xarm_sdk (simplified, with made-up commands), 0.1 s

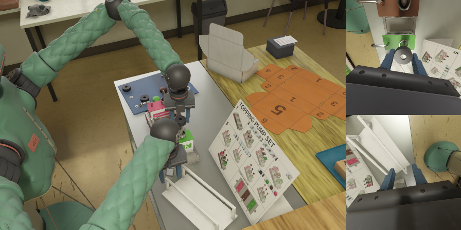R 640 -301 201, 0 0 -100, -99 -17 0, 46. L 719 -51 213, 0 0 -100, 100 -7 0, 45. Camera 597 -959 1082, 8 73 -68, 99 -16 -6
right.set_servo_cartesian([640.1, -300.8, 200.9, -179.9, 0.0, -80.4])
right.set_gripper_position(354)
left.set_servo_cartesian([719.2, -50.8, 212.6, -179.8, 0.0, 85.8])
left.set_gripper_position(351)

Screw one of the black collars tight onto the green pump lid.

right.set_servo_cartesian([640.1, -300.4, 201.0, -179.9, -0.1, -80.4])
left.set_servo_cartesian([719.0, -47.8, 211.3, -179.8, 0.0, 85.8])
left.set_gripper_position(322)
